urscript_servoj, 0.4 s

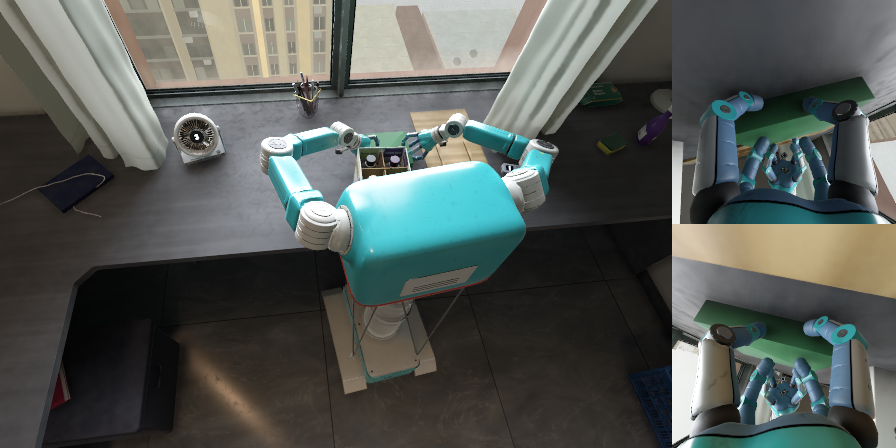R joints 42 56 -51 101 81 -48 -93, 494 -180 796, 26 60 -76, -73 63 24, 47, tips 0 -34 122, 37 0 123, 0 27 121, -26 0 121. L joints 75 30 -85 80 -85 32 90, 511 -37 794, 13 -65 -75, 86 46 -25, 57, tips 0 36 123, 38 0 123, 0 -35 123, -35 0 123. Torso joints 394. Base. Camera -400 372 1930, 48 -15 -87, -23 -97 4
servoj([0.7383, 0.9688, -0.8847, 1.7692, 1.4221, -0.8402, -1.6243]) # right
rq_move(159) # right
set_thumb([0.000, -0.034, 0.122]) # right
set_index([0.037, 0.000, 0.123]) # right
set_middle([0.000, 0.027, 0.121]) # right
set_ring([-0.026, 0.000, 0.121]) # right
servoj([1.3057, 0.5198, -1.4848, 1.3944, -1.4849, 0.5625, 1.5644]) # left
rq_move(140) # left
set_thumb([0.000, 0.036, 0.123]) # left
set_index([0.038, 0.000, 0.123]) # left
set_middle([0.000, -0.035, 0.123]) # left
set_ring([-0.035, 0.000, 0.123]) # left
set_torso([0.394])
set_base([0.000, 0.000, 0.0000])

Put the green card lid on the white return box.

servoj([0.7538, 0.9771, -0.8712, 1.7930, 1.4363, -0.8517, -1.6049]) # right
rq_move(147) # right
set_thumb([0.000, -0.034, 0.123]) # right
set_index([0.035, 0.000, 0.123]) # right
set_middle([0.000, 0.033, 0.123]) # right
set_ring([-0.031, 0.000, 0.122]) # right
servoj([1.3266, 0.5285, -1.4714, 1.4179, -1.4753, 0.5719, 1.5823]) # left
rq_move(144) # left
set_thumb([0.000, 0.035, 0.122]) # left
set_index([0.032, 0.000, 0.122]) # left
set_middle([0.000, -0.033, 0.123]) # left
set_ring([-0.033, 0.000, 0.123]) # left
set_base([0.000, 0.000, -0.0001])
